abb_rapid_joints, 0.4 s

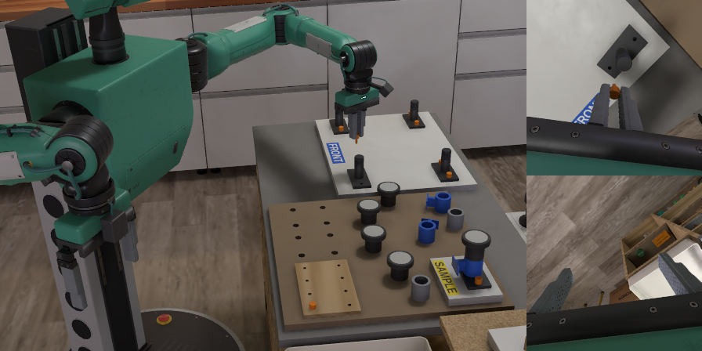R joints 7 110 7 109 114 -96 21, 423 -511 331, 0 0 -100, 0 100 0, 110. L joints 85 82 -83 119 -89 91 7, 453 440 143, -1 -1 -100, -48 -88 1, 13. Torso joints 548. Base. Camera 1037 -1128 942, -42 77 -48, 89 46 -5
T_ROB_R: MoveAbsJ [7.3,110.5,7.0,109.4,114.3,-96.3,20.7], vmax, fine, tool0;
T_ROB_R: g_MoveTo 110.0;
T_ROB_L: MoveAbsJ [84.6,82.5,-83.4,118.7,-89.3,91.4,7.3], vmax, fine, tool0;
T_ROB_L: g_MoveTo 12.5;
Set_torso [547.7];
Set_base [0.0,0.0,0.0];

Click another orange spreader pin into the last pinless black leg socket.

T_ROB_L: MoveAbsJ [78.4,83.2,-86.4,117.8,-94.5,83.6,5.9], vmax, fine, tool0;
T_ROB_L: g_MoveTo 0.0;
Set_base [0.1,0.0,0.0];
